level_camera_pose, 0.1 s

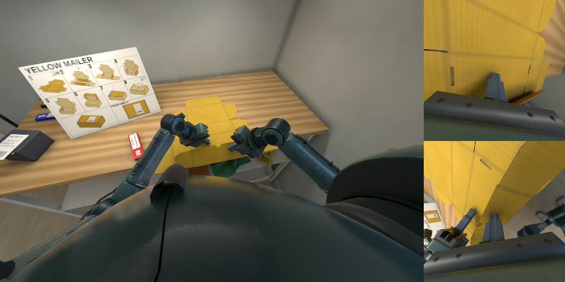R 80 473 314, -46 84 30, 70 55 -46, 0. L -22 506 371, 49 82 28, 85 -53 7, 0. Base. Head -13 54. Camera 1303, 0 80 59, 100 0 0
R520618328454584530570555454000 L495627343549582528585447507000 B500500500 E500500

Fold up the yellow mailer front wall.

R519623333457586527572551453000 L494630342548584526585448508000
